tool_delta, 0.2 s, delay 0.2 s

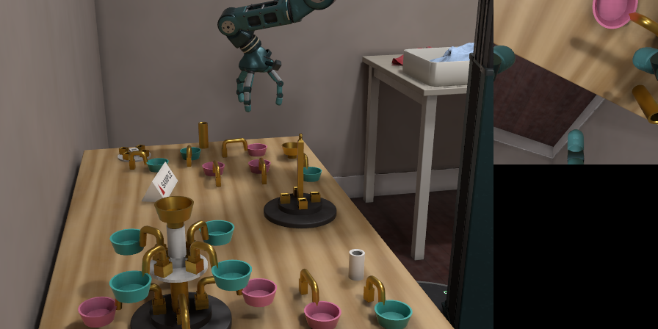R 17 464 1836, -1 100 -1, -99 -2 -17, 114, tips 0 -68 153, 56 32 153, -56 32 153. Base. Camera 598, -1 34 94, 100 2 0

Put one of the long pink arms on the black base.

R519503510500501449472t500511500i485491500m515491500
